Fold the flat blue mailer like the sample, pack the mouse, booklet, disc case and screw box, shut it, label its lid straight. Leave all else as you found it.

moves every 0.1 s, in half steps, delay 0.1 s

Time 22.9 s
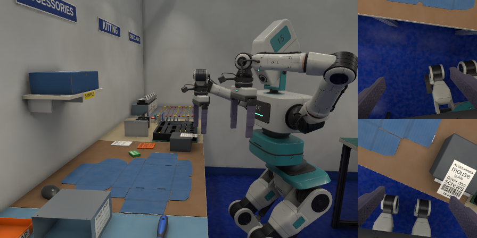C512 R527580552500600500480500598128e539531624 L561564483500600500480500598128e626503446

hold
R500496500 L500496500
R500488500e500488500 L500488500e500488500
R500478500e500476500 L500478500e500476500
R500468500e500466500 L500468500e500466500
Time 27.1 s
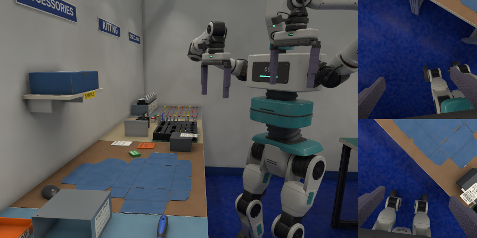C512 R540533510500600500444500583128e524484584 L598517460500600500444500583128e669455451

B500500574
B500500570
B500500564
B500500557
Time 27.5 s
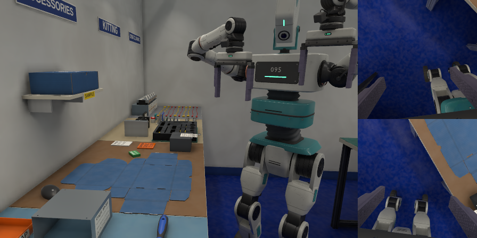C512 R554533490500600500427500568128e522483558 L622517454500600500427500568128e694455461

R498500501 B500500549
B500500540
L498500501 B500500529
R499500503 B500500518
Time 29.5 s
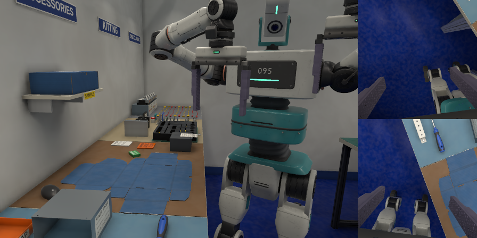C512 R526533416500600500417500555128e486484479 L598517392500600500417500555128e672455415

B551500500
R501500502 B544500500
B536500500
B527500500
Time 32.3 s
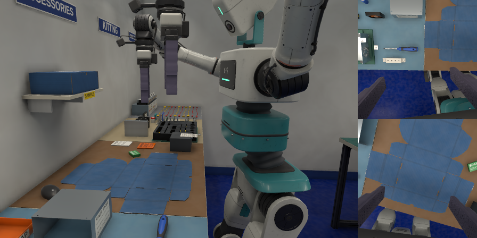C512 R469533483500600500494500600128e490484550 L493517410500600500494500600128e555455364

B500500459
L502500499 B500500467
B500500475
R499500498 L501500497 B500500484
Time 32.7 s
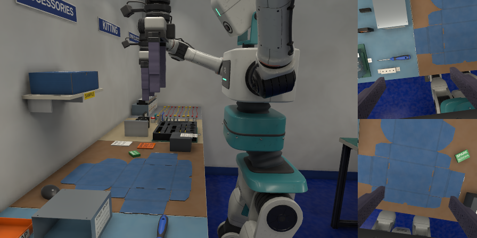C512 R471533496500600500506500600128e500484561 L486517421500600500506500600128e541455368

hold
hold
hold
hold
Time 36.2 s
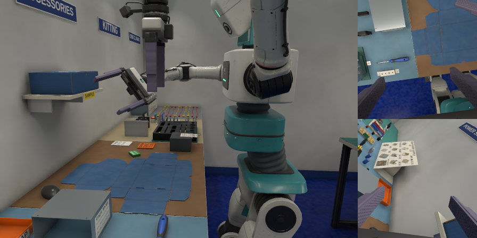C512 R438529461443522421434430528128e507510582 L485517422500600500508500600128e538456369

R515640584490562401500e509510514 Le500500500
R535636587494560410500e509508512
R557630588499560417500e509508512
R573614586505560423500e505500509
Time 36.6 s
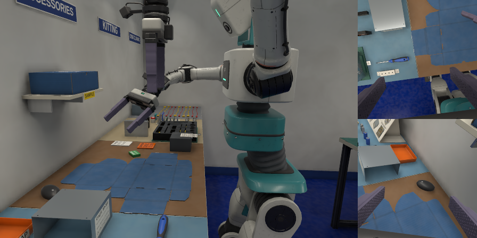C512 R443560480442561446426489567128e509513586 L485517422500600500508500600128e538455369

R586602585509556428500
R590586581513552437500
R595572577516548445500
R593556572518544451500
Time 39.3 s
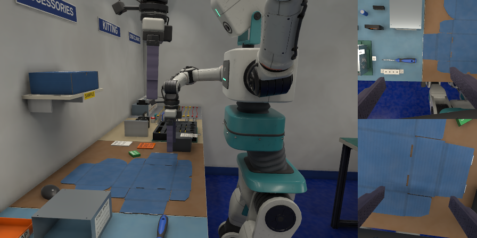C512 R492592519500600500508500600128e514515591 L483520405495600504486496599128e547461360

L504530437505476502500e536538465
L505538438507476502500e532542466
L506546442509476501500e532550465
L509554450510476498500e528556466
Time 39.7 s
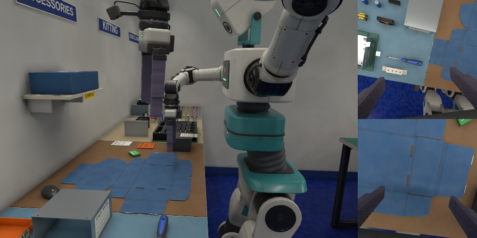C512 R492591519500600500508500600128e514515591 L484528392493599509468489594128e555472351

L509562460509480496500e520562469
L509568473511482496500e515566473
L508574486513486495500e510572475
L504580500512490493500e500572478
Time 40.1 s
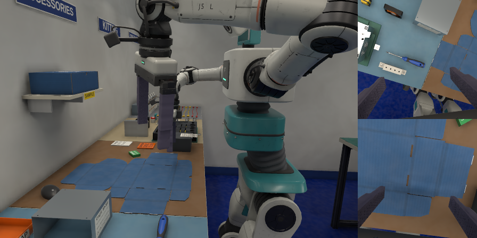C512 R492592519500600500508500600128e514515591 L485541385494598517456482588128e558483346

L502582516511494494500e487578483
L502582533511498494500e481578488
L499578548510502492500e470572494
L497574559508506493500e460572500
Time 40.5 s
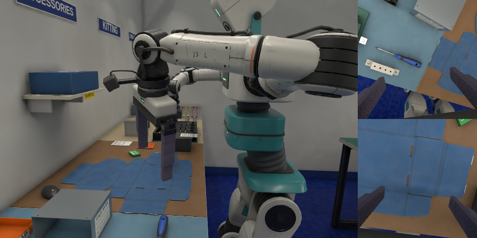C512 R492591519500600500508500600128e514515591 L485561392499596527452476584128e554504342

Re498500501 L496570570506510493500e453568505
L497562576505514496500e445558512
L496554581501518497500e438546517
L499548582499520498500e439536519
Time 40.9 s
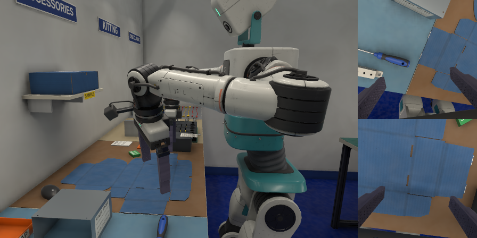C512 R492592519500600500508500600128e514515591 L485574406505595530458475587128e545515344

L499540577496520501500e436526524
L502536572494522502500e434520529
L504530567493522503500e437512530
L504526561491522504500e440502529
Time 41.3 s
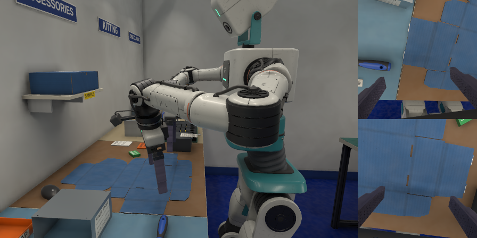C512 R492591519500600500508500600128e513515591 L485583423509596525474478594128e531522349

L505524552489522506500e445496529
L504520544488520507500e447492531
L503516535488520507500e453488528
L502514527488518509500e460484526
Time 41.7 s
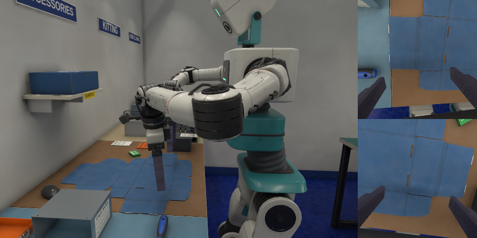C512 R492591519500600500508500600128e513515591 L486588434508599514490486599128e518521357

L501512519488516509500e465484526
L499510515489514506500e467480525
L500508511491512505500e475484520
L498506505491510505500e479486519
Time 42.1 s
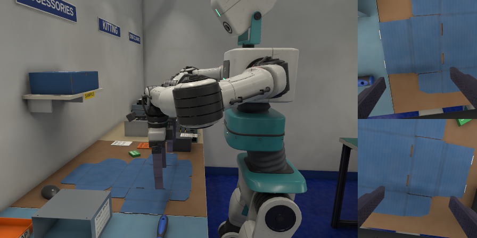C512 R492592519500600500508500600128e513515591 L486591438503600505503495600128e509517363

L499504503493508505500
L499504503495504504500
L499502503496502501500e492494507
Le495494504
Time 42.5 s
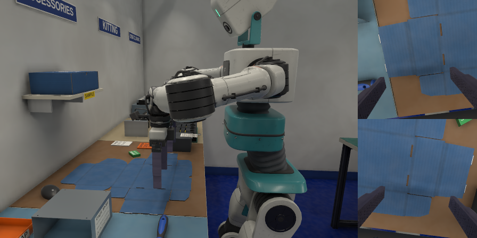C512 R492591519500600500508500600128e514515591 L486592439500600500508500600128e506516367

L500500500
hold
hold
R516500485500500500460 L515502494500500500460
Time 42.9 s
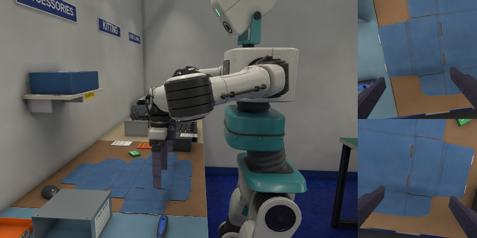C512 R492592519500600500508500600128e514515591 L486592439500600500508500600128e505515367

R529500470500500500460 L531506486500500500460
R535500463500500500460 L539506483500500500460
R535500463 L537508484500500500460
R534502466500500500460 L535514485500500500460
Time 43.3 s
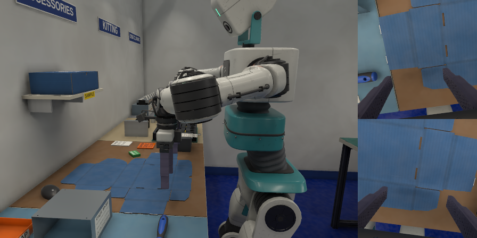C512 R499592512500600500508500600107e511516587 L492593436500600500508500600090e508515364

R530508467500500500460 L531520486500500500460
R523522476499500498460 L524526491500500500460
R514538486499500498460 L517534494500500500460
R507548495500500500460 L507538497500500500478
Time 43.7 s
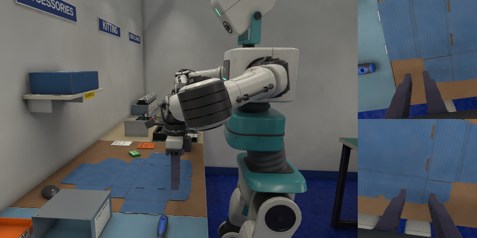C512 R504595506500600500508500600034e507519581 L498598433500600500508500600012e512518361

R502550499500500500476 L502540499e498508501
R498548501 L500540500
R498546501 L500538500
R500538500 L500534500
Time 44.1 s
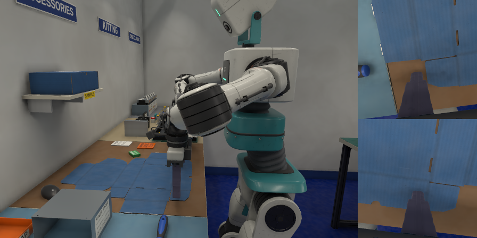C512 R505606506500600500508500600000e507525580 L499607433500600500508500600000e512520361

R500528500 L500528500
R502522499 L500520500
R500518500 L500514500
R500514500
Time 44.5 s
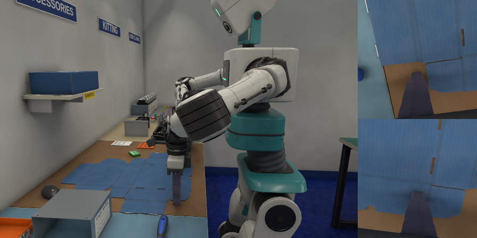C512 R505611506500600500508500600000e508529579 L499612433500600500508500600000e512523362

hold
hold
L500504511
L501502521
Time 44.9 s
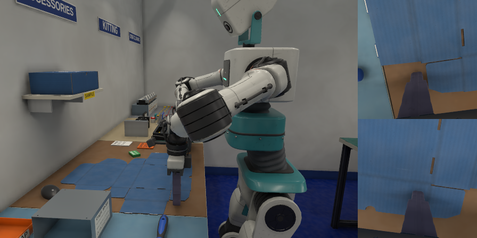C512 R505611506500600500508500600000e508529579 L499612433500600500508500600000e512523362

L502502523
hold
hold
L498494505
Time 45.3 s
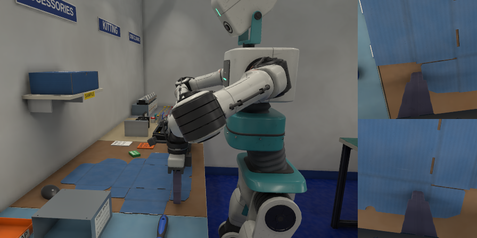C512 R505611506500600500508500600000e508529579 L499612435500600499508501600000e510524365

L498484507
L500468511
L499456515
L500454522
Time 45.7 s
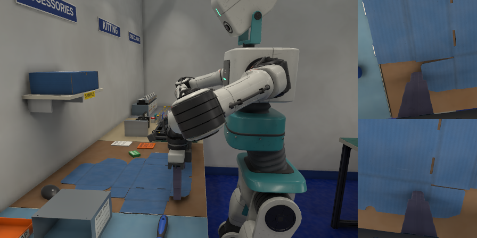C512 R505611506500600500508500600000e508529579 L499607436500600499508501600000e509523365

L501456530
L501462538
L501468542
L501476547e467490536
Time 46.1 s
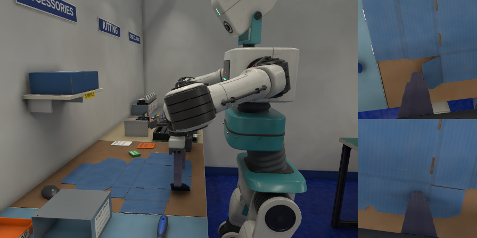C512 R505611506500600500508500600000e508529579 L500597443500600499508501600000e504520370

L502484551
L503492552
L502496551
L501504549
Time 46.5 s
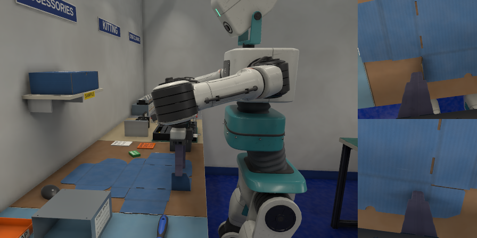C512 R505611506500600500508500600000e508529579 L501595453500600499508501600000e498520377

L501510549
L501518549
L502524544
L501532538
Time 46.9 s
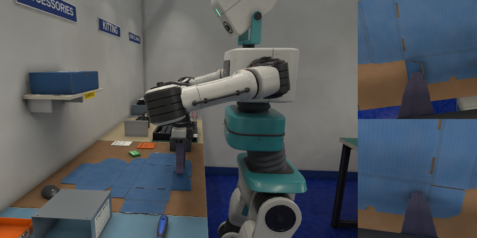C512 R505611506500600500508500600000e508529579 L502598463500600499508501600000e492523388

L502538533
L501544525e495520526
L499536515
L497490493
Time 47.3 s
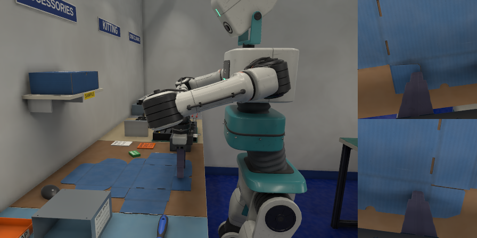C512 R505611506500600500508500600000e508529579 L502606470500600500508500600000e490528396

L498442471
L496422456
R500512500 L494430449
R500498500 L475462434
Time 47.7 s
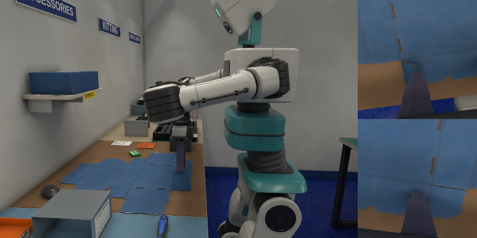C512 R505611506500600500508500600000e508529579 L501593462499600500508500600000e493520387

R494486500 L457494424
R467484502 L448508419e546482425
R438490504 L448510419
R423496506e491480493 L448512419
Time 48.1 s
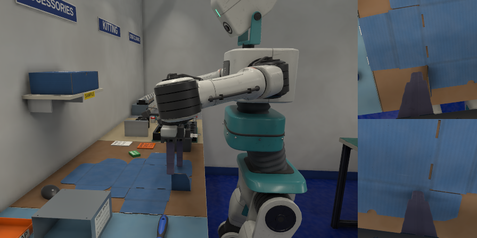C512 R500609506500600500508500600000e508528580 L492592447500600500508500600000e500517374

R422498504 L450512418
R422498504 L450510418
R429500505 L451512420
R456508504 L451520422
